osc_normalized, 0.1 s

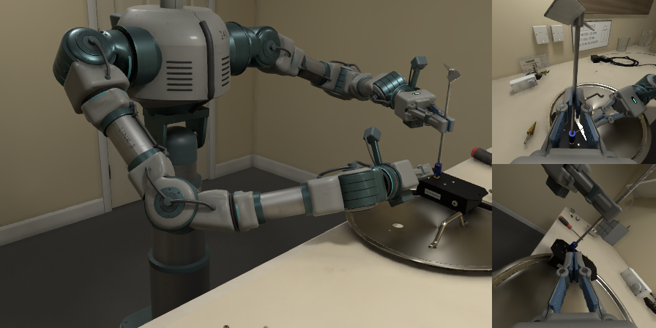R 523 234 79, 4 100 -8, 80 2 60, 1. L 530 280 171, 87 -47 -14, -48 -87 -10, 3. Base. Camera 964 -669 414, -69 65 -33, 68 73 2

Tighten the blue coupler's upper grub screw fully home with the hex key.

[0.000, 0.000, 0.000, 0.007, 0.297, -0.027, 1.00, 0.000, 0.000, 0.000, 0.000, 0.000, 0.000, 1.00, 0.000, 0.000, 0.000]
